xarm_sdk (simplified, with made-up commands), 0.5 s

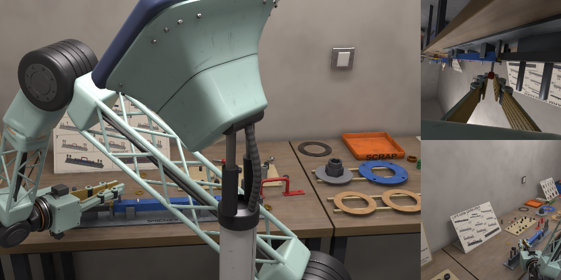R 749 113 110, 30 -94 -15, 95 31 0, 16. Base. Camera -490 549 869, 77 -48 -42, -53 -85 0
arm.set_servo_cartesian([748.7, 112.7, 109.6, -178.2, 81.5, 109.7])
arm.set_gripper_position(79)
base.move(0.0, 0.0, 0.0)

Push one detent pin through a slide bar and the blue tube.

arm.set_servo_cartesian([748.4, 112.6, 83.6, -178.3, 81.4, 109.6])
arm.set_gripper_position(0)
base.move(0.2, -0.1, 0.0)
